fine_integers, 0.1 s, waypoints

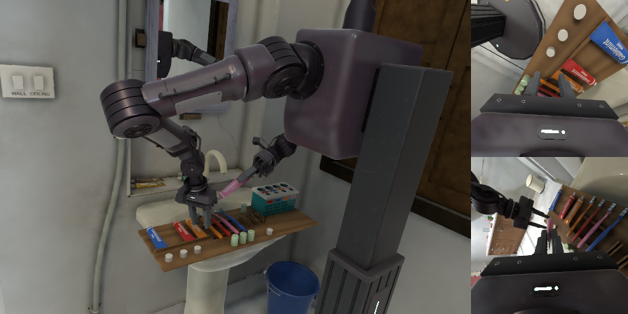R 345 54 211, 5 85 -53, 54 -47 -70, 8. L 310 222 106, 1 -22 -98, 88 46 -10, 36. Base. Camera -432 693 623, 75 -58 -31, -58 -81 11
34492,5442,21115,-20725,-5723,-3913,826,31017,22179,10593,15514,25808,-2764,3627,0,0,0

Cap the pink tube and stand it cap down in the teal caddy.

34254,4144,21661,-19327,-7805,-5500,795,30253,22841,8832,14582,27180,-1161,3627,3,-44,-3
